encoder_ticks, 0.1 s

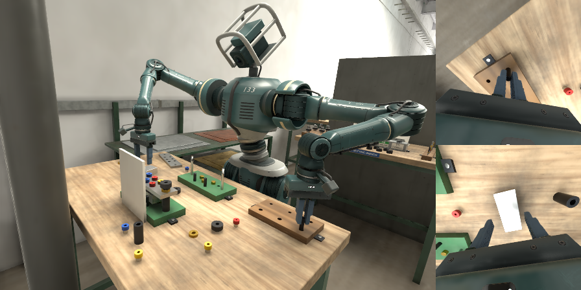R joints -55 134 32 115 -78 53 -139, 405 -261 73, 0 1 -100, 21 -98 -1, 66. L joints 90 101 -108 130 -102 77 -104, 269 405 54, 0 0 -100, 71 -71 0, 11. Torso joints 427. Base. Camera 854 651 402, -68 -69 -25, -72 69 5
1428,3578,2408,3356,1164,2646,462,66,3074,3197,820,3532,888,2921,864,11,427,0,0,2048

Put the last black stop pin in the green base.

1427,3578,2409,3355,1165,2646,461,66,3094,3198,869,3547,951,2980,865,0,427,0,0,2048
